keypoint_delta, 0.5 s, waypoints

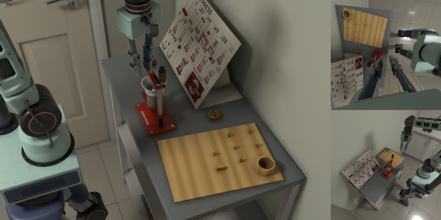R -71 714 883, 0 100 3, -75 2 -66, 26. Base. Camera 1089, -1 71 71, 100 1 0

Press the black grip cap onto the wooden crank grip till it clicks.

R482494467497501499497500499 B500500500
